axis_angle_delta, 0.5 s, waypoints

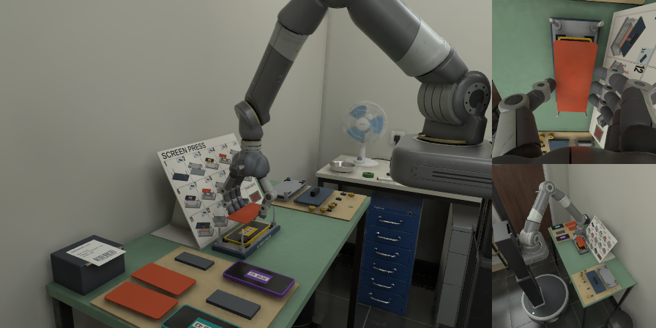R 538 104 103, 1 0 -100, 100 -3 1, 64, tips 0 -46 176, 30 42 178, 0 42 178, -30 42 178. Base. Camera 89 968 481, 46 -85 -24, -88 -48 2

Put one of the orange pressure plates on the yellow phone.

position: 0.1 0.0 -5.2; rotation: -0.10 0.18 0.98 0.6; gripper: 5.0; thumb: 0.0 0.3 0.0; index: 0.0 -0.2 0.0; middle: 0.0 -0.2 0.0; ring: 0.0 -0.3 0.0
base: 0.0 0.0 0.0
